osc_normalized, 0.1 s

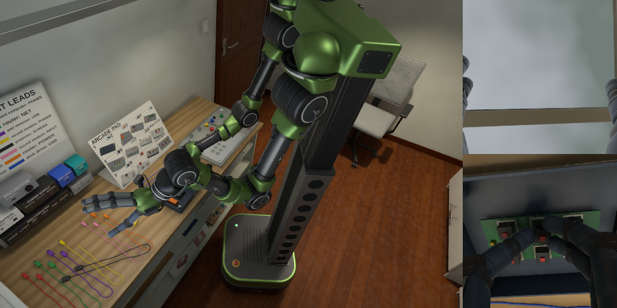R 427 -87 47, -1 -1 -100, 43 90 -1, 8, tips 0 -13 145, 12 11 146, -12 14 146. L 566 489 564, 87 48 -13, -11 -6 -99, 126, tips 0 75 145, 12 -74 147, -12 -74 147. Base. Camera 277 833 1184, -3 -70 -72, -100 -3 7

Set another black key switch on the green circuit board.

[0.000, 0.000, 0.000, 0.000, 0.000, 0.000, 1.00, 0.000, 0.000, 0.000, 0.000, 0.000, 0.000, 0.000, 0.000, 0.000, -0.001, -0.002, 0.001, 0.000, 0.000, 0.000, -1.00, 0.000, 0.000, 0.000, 0.000, 0.000, 0.000, 0.000, 0.000, 0.000, 0.000, 0.000, 0.000]
